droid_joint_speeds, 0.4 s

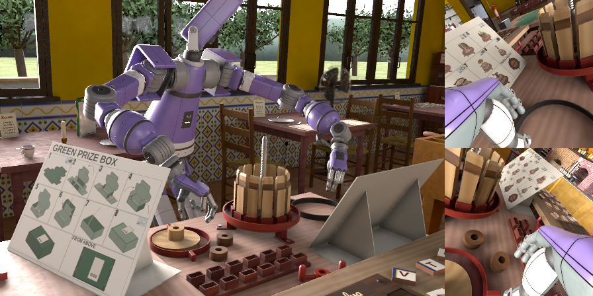R joints 75 70 -76 80 110 -40 -48, 500 -384 134, 0 0 -100, 77 64 0, 55, tips 15 12 124, 24 81 125, 6 82 126, -10 40 66. L joints 89 43 -92 54 126 -48 -59, 575 248 110, -11 -9 -99, -61 79 0, 35, tips 15 -22 124, 24 -71 125, 6 -72 126, -10 -40 66. Torso joints 475. Base. Camera 1385 -1236 616, -66 72 -22, 73 68 3

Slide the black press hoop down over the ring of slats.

[0.00, 0.00, 0.00, 0.00, 0.00, 0.00, 0.00, 0.43, 0.000, 0.000, 0.000, 0.000, 0.000, 0.000, 0.000, 0.000, 0.000, 0.000, 0.000, 0.000, 0.00, 0.00, 0.00, -0.01, 0.00, 0.00, 0.00, 0.64, 0.000, 0.000, 0.000, 0.000, 0.000, 0.000, 0.000, 0.000, 0.000, 0.000, 0.000, 0.000, 0.000, -0.022, 0.152, -0.240]
